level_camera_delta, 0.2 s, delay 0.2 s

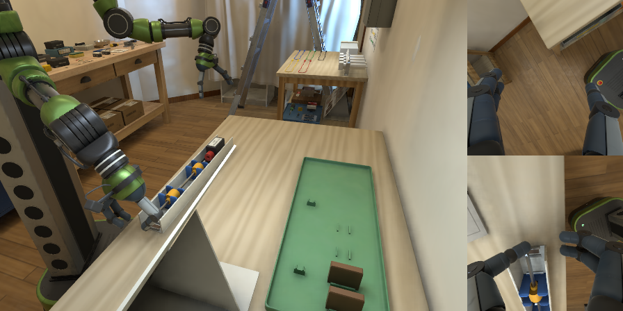R -225 436 451, 0 100 0, -93 0 36, 40, tips 0 -29 129, 12 28 130, -12 28 130. L -84 350 1177, 30 95 -7, -80 22 -55, 126, tips 0 75 145, 12 -74 147, -12 -74 147. Base. Camera 454, -1 50 86, 100 2 0

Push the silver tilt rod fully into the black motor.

R508500519500500500499t500500500i500500500m500500500 L500500500500500500500 B500500500
